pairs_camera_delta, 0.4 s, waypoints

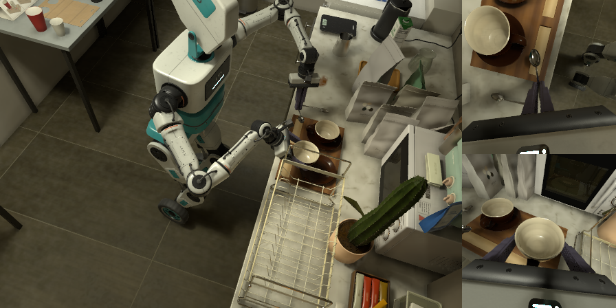R 299 7 1395, 73 38 57, 1 82 -57, 105. L 316 -223 1601, -4 72 69, -100 3 -9, 7. Base. Camera 1238, 6 -57 -82

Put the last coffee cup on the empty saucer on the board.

R: position x=+69 y=+21 z=+13 rotation rx=-0.8 ry=+6.8 rz=+7.5 grip=-10 | L: position x=-2 y=+57 z=-23 rotation rx=-1.4 ry=+9.3 rz=+14.0 grip=-7 | base forward=+0 left=+0 turn_left=+0.0
